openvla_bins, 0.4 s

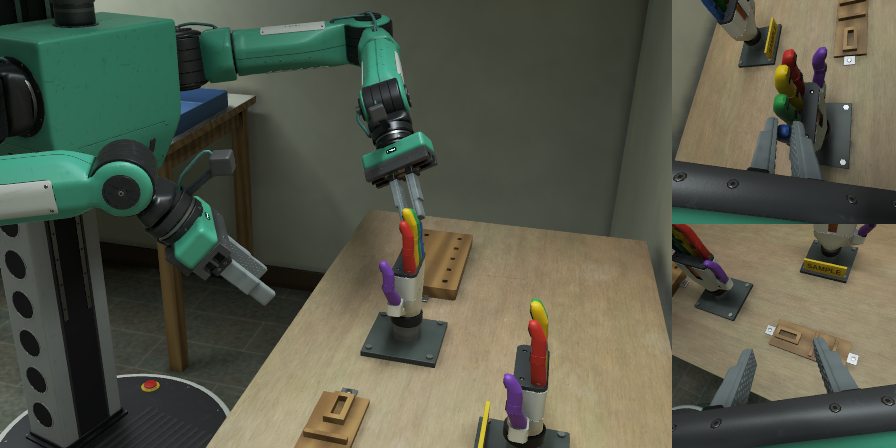R -96 71 915, 68 59 43, 23 38 -89, 58. L 121 -16 1164, 18 91 -37, -85 34 41, 14. Base. Camera 1431, 1 -92 -39

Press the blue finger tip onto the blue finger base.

128 128 128 128 128 128 135 128 129 129 128 128 128 78 128 128 128
